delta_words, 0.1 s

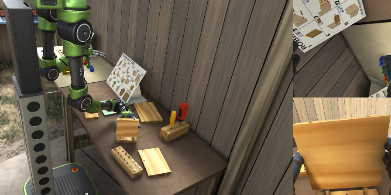R -24 816 1123, 8 -1 -100, -100 1 -8, 119, tips 0 -68 146, 12 68 148, -12 68 148. L -332 680 1792, 51 64 57, -82 56 11, 126, tips 0 75 145, 12 -74 147, -12 -74 147. Base. Camera 1781, 5 48 88, 99 -11 0

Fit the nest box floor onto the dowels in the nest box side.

R down 2 away 1 close 15t500534504i500472504m500471504 L right 0
